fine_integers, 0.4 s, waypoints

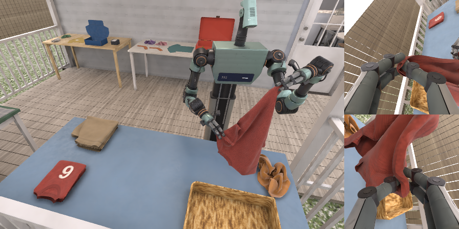R 533 -133 1079, 77 56 -31, 48 -18 86, 0, tips 0 -6 146, 12 6 147, -12 5 147. L 557 59 1395, 45 -86 -24, -61 -11 -78, 0, tips 0 5 145, 12 -2 147, -12 -1 146. Base. Camera 1283 -362 1761, -80 -4 -59, -6 100 1
53299,-13331,107917,14884,17918,16361,0,0,-593,14603,1152,585,14673,-1151,497,14713,55651,5852,139536,12770,-20357,18788,0,0,473,14471,1152,-218,14653,-1151,-112,14611,0,0,0

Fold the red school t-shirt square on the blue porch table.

55706,-15811,111356,12977,18156,14318,0,0,2804,12204,1151,-2089,13067,-1151,-2376,12963,57170,8542,137789,12498,-22454,19630,0,0,-2741,12216,1151,2277,13112,-1152,2399,13077,-8,13,6
